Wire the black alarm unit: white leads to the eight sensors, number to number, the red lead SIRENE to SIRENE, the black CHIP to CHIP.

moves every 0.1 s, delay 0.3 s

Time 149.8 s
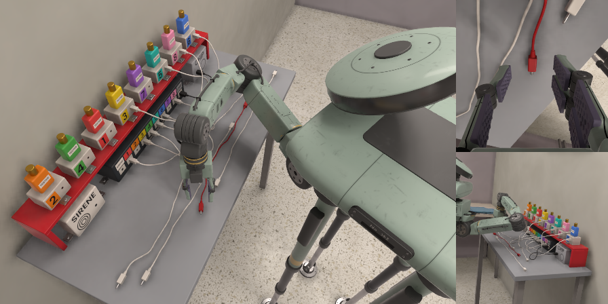C553 R479706367501599485600500505051e512671456

R500513499499503500500
R501520499500503500500
R501523499500502500500
R501519499
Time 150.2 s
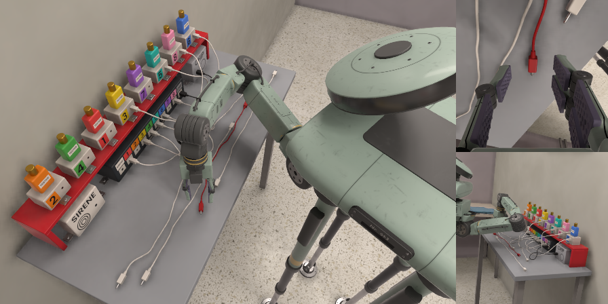C553 R479708366500599484600500504050e512672456

R500513500e502503502
R500506500e502499501
R500502500
hold
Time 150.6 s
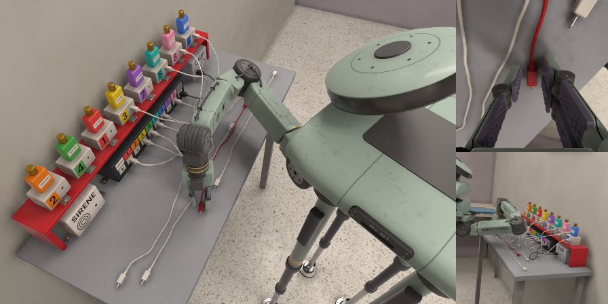C553 R479716366500599484600500501025e512677458

R500500501500500500475
hold
R500500500
hold
hold
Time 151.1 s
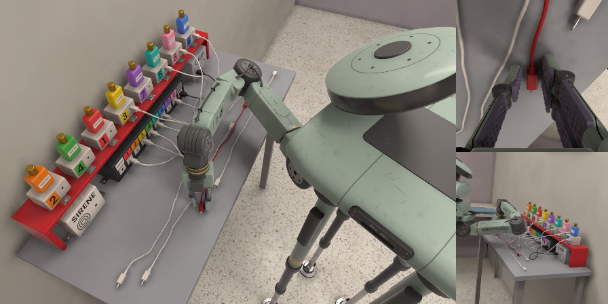C553 R479718366500599484600500501025e513676458

hold
hold
hold
R500490500500502500500
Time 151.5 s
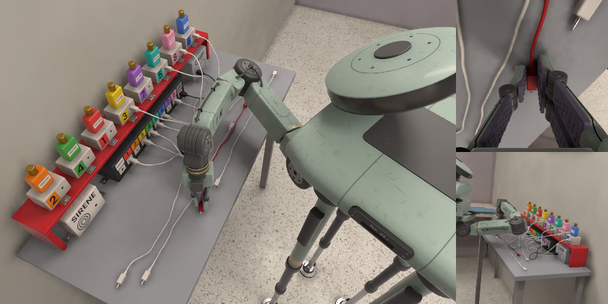C553 R479718366500599484600500501013e513676458

R500480499500505500500
R498473495500511500500
R496470490500516500500
R494472484500519500500e497468485
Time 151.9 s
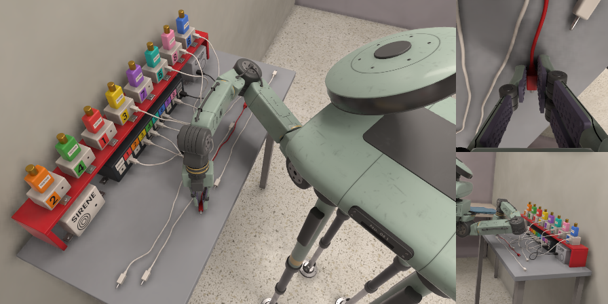C553 R479716366500599484600500500013e513676458

R492477479500519500500e493469481
R490480474500519500500e482482478
R490482472499519500500e473495476
R489483473499519500500e474496475
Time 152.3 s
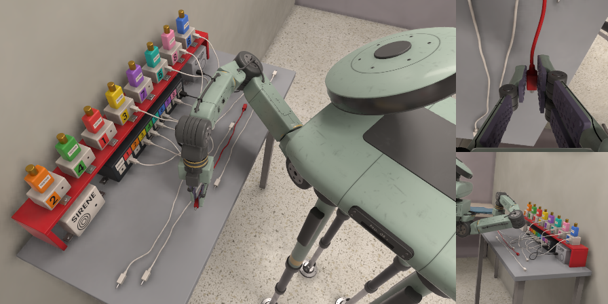C553 R478704362496599484598500479013e512665453

R487483474500519500500e476494473
R484484476500519500500e479494473
R480485478500519501500e485489474
R475485481500520501500e484493474
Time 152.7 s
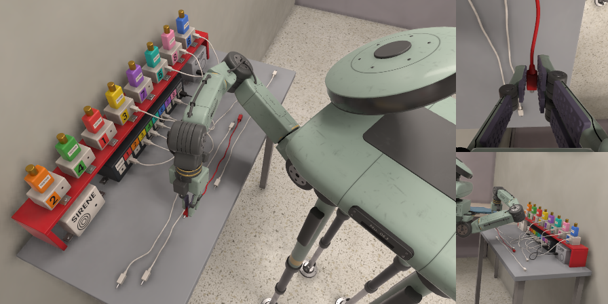C553 R473695350492599486587500451013e502659443

R473487486500519501500e486496477
R470489490499519500500
R468489492499520500500
R467490494500520501500e489498480
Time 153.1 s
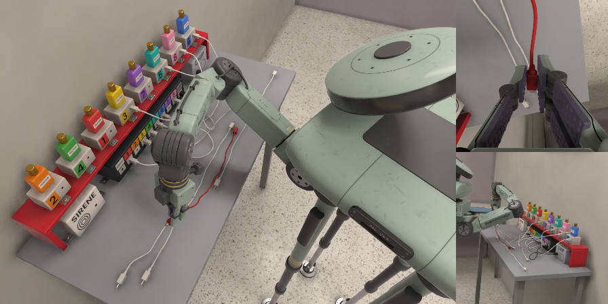C553 R465689341489599489570500428013e494656431

R468492496500519501500e487503480
R467496498500519501500
R466500501500519501500
R469506506500518501500
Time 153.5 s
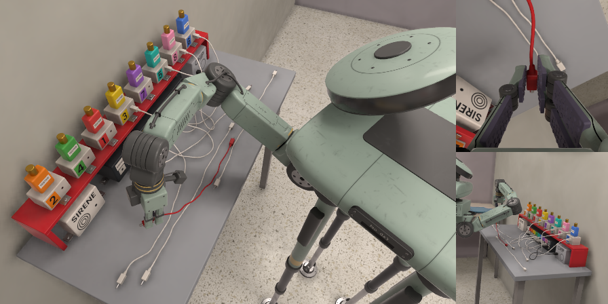C553 R451684337486599492545499411013e490653421

R472513510500519501500
R477519514500519501500
R481523516500519501500e500504505
R483525517500519500500
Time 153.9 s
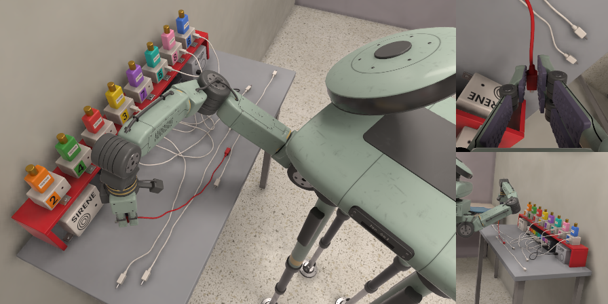C553 R437684337485599497518500402013e487653415

R484525518500519500500
R484524517500519500500
R484524517500518500500
R481525517500514500500e498509504
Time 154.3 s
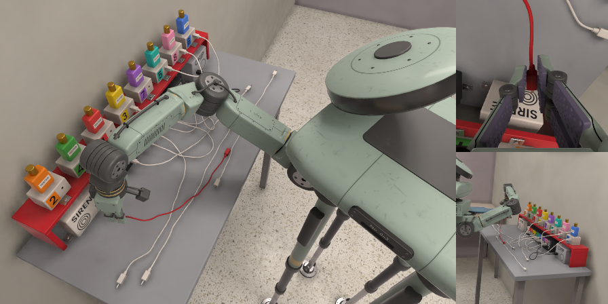C553 R428693344484599502489500401013e486656416

R479525517500509501500e497509503
R480520515500505501500
R483512510
R490506505
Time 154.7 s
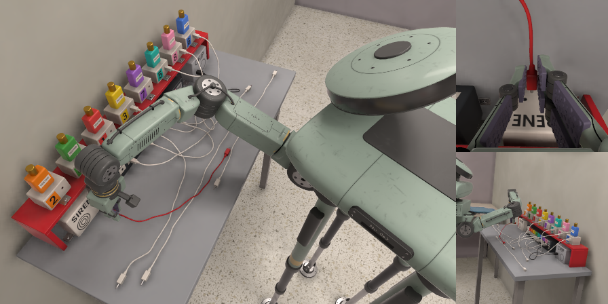C553 R420704352485599506464500407013e485660418

hold
hold
hold
hold
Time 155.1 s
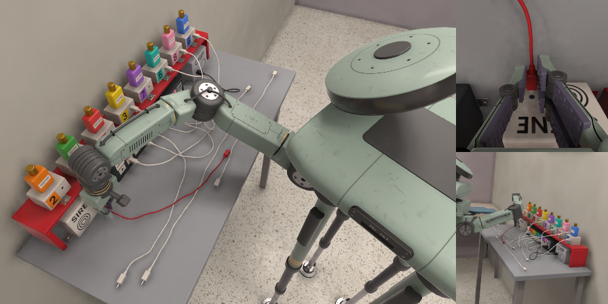C553 R413710356485599506460500409013e483664418

R498500501
R496499502
R495500503500500499500
R495500503
R495500502
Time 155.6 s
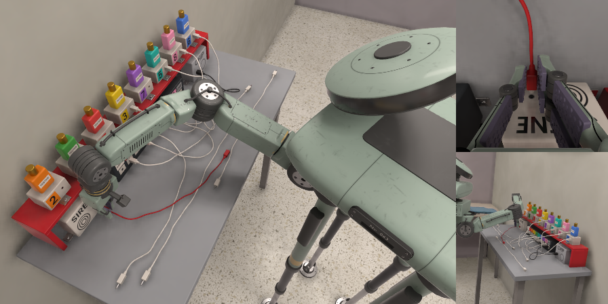C553 R413710356485599506460500408013e483664418

R495500502
R495500502
R494500503
R492500504
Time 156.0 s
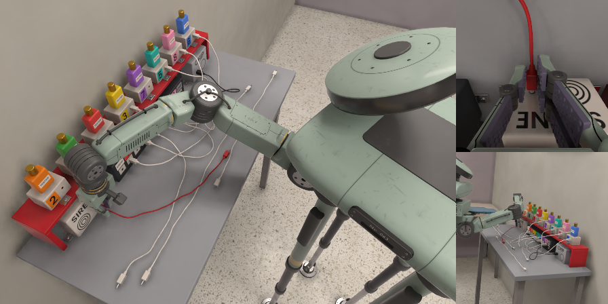C553 R411710358486599506460500408013e482664417

R491500504
R490500505
R489500505
R491500505
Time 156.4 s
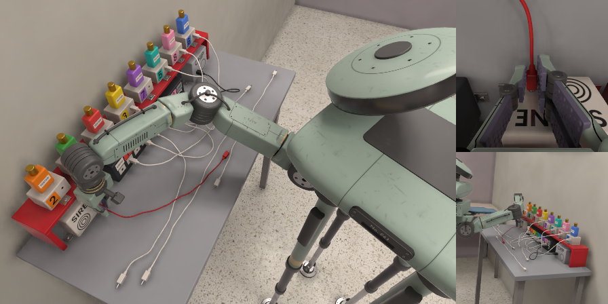C553 R410710358487599506460500408013e482665416

hold
hold
R496500502
R499500501501501503512
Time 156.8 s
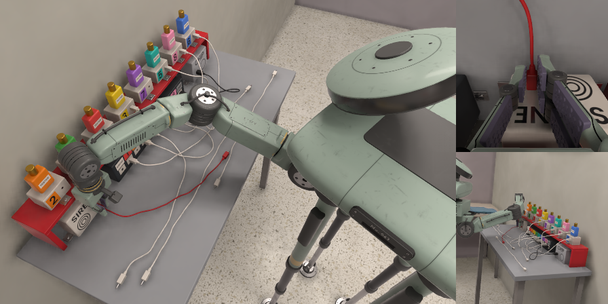C553 R409710358488599506460500408013e481666415

R500500501
R500500501
hold
R501499499
R503492498e503492499
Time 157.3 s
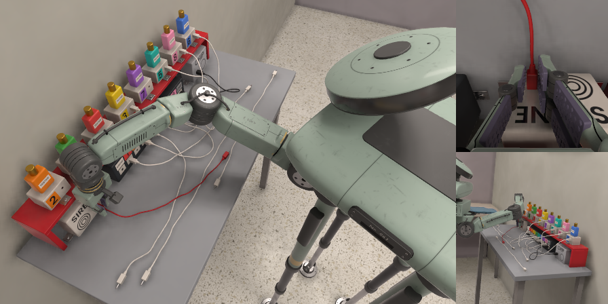C553 R408710359486599507460500409017e482665416

R507484497
R517481494500506500500
R526483493500513500500
R530487504500517500500
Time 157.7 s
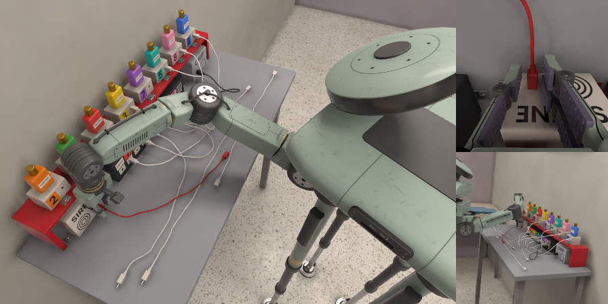C553 R409709358485599507460500409025e482664416

R530491515500518499500e516486519
R527496524500518499500
R527499528500519499500e516499527
R528501527500519499500e514507528
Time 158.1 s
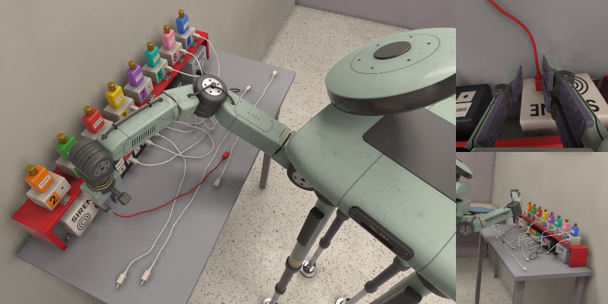C553 R419702357486599509445500416025e486658419

R529501525500518499500
R531500523500518499500
R533499521500519499500
R533499520500519499500
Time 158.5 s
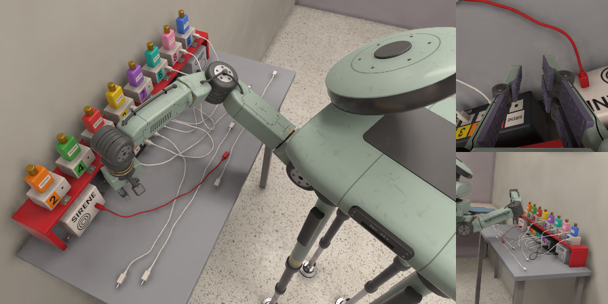C553 R431701368489599512425500434025e493657430

R533500520500518499500
R533500520500518499500e527491519
R532500520500518499500
R533499520500519500500
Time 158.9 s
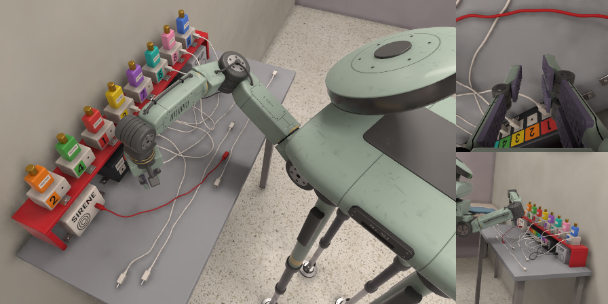C553 R445701377493599514410500457025e502655440

R532500519500518500500
R533500519500518499500
R532500519500518499500
R533499520500518499500
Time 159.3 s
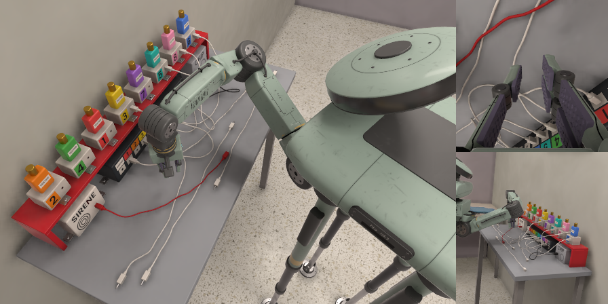C553 R459700386497599516401499484025e515652448

R532499520500518499500e536495512
R532501520500518499500e538496511
R532503520500518499526e539498511
R531507520500518499500
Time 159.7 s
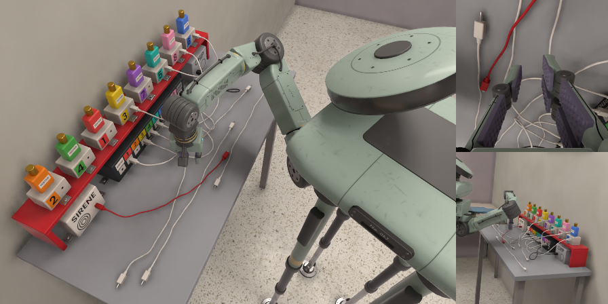C553 R474700394501599516401499511025e529651455

R529511519500517499500
R525512516500512500500
R519511513500507500500
R510507508
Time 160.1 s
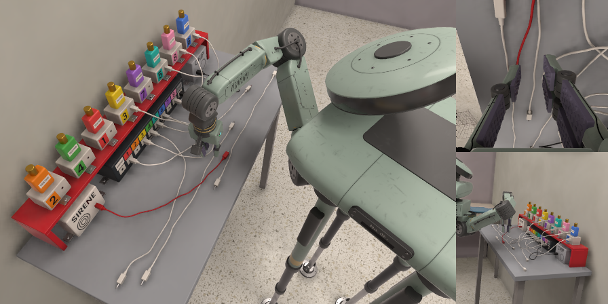C553 R486701402505599515406500534027e545650460

R503502502
hold
hold
R499506500500501500470
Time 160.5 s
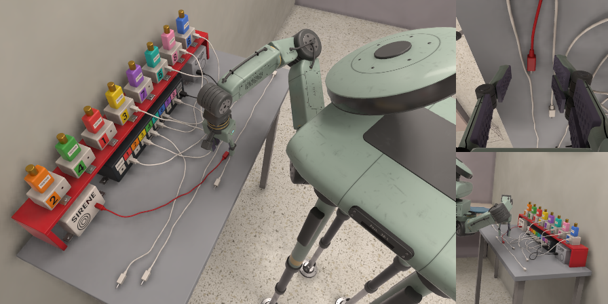C553 R496706408507599514413500549051e556653463

R499513500
R500519500500501499500
R500521500
R500519500500501500500
